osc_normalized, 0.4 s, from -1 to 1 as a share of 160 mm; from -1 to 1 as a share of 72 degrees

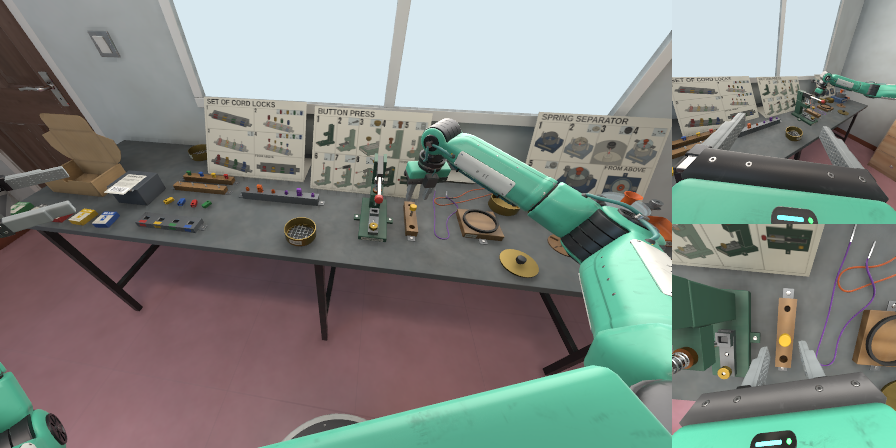R 688 -380 113, 15 -1 -99, -9 -100 0, 43. L 568 394 329, 49 -87 -7, -87 -49 -7, 110. Camera 135 -15 587, 70 -13 -70, -19 -98 0

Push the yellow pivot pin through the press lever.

[0.022, -0.008, -0.211, 0.001, 0.004, 0.000, 0.22, 0.000, 0.000, 0.000, 0.000, 0.000, 0.000, -1.00]
